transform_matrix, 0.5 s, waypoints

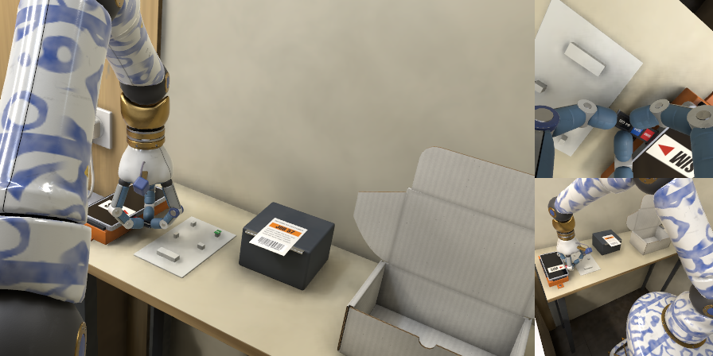R 501 236 28, -1 -6 -100, -11 99 -6, 15, tips 0 -16 132, 14 7 132, -13 7 132. Base. Camera -156 -310 558, 80 40 -44, 50 -86 12
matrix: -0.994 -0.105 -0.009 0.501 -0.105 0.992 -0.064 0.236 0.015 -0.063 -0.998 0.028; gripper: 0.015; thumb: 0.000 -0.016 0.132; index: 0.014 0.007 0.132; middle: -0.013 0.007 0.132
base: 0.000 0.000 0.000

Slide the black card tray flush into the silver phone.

matrix: -0.994 -0.105 -0.009 0.501 -0.105 0.992 -0.065 0.237 0.016 -0.064 -0.998 0.029; gripper: 0.000; thumb: 0.000 -0.015 0.131; index: 0.009 0.006 0.129; middle: -0.009 0.006 0.130
